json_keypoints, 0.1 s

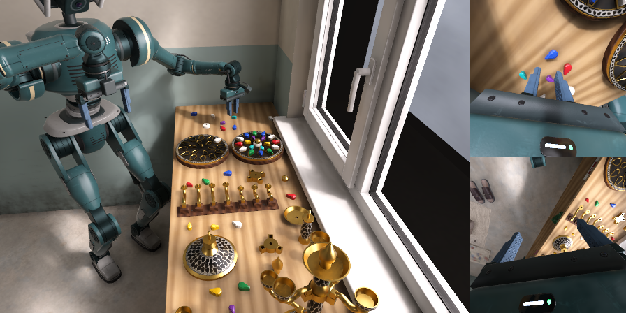R 397 -128 1060, 0 0 -100, 0 100 0, 110. L 275 538 771, 1 -1 -100, -12 -99 1, 29. Base. Camera 1205 -528 1505, -53 62 -57, 76 65 0
{"right": {"points": [396.7, -128.0, 1180.0, 396.7, -192.9, 1059.9, 396.7, -62.9, 1060.1]}, "left": {"points": [273.7, 538.5, 890.8, 271.6, 513.4, 771.0, 277.6, 561.8, 770.7]}, "base": [0.0, 0.0, 0.000]}

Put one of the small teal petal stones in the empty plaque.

{"right": {"points": [396.5, -127.9, 1180.3, 396.6, -192.8, 1060.3, 396.6, -62.8, 1060.4]}, "left": {"points": [258.2, 576.2, 889.8, 266.1, 552.2, 770.0, 252.7, 599.2, 769.7]}, "base": [-0.1, -0.1, 0.000]}
